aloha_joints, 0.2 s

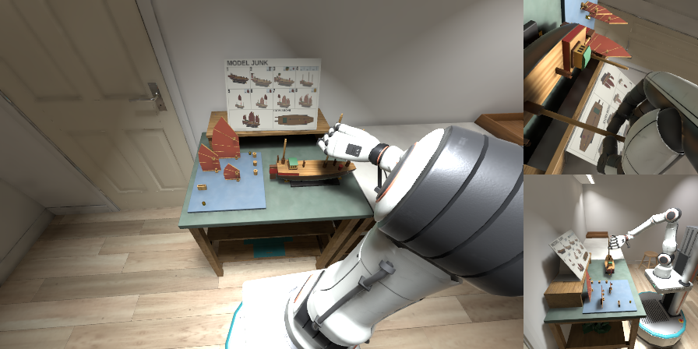R joints 50 -1 128 -67 -86 4, 569 -205 214, 93 -18 -31, 21 97 7, 0, tips 24 53 154, 26 77 156, 9 64 89, -14 60 80, -31 57 74. Torso joints 382. Base. Head -8 47. Camera 19 145 648, 67 -9 -73, -14 -99 0
[0.867, -0.018, 2.241, -1.163, -1.498, 0.067, 0.00, 0.024, 0.053, 0.154, 0.026, 0.077, 0.156, 0.009, 0.064, 0.089, -0.014, 0.060, 0.080, -0.031, 0.057, 0.074, 0.382, 0.000, 0.000, 0.000, -0.140, 0.822]

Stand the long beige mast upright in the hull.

[0.867, 0.002, 2.252, -1.153, -1.498, 0.034, 0.00, 0.025, 0.059, 0.151, 0.027, 0.071, 0.153, 0.009, 0.064, 0.089, -0.014, 0.061, 0.079, -0.030, 0.057, 0.074, 0.382, 0.000, 0.000, 0.000, -0.140, 0.821]
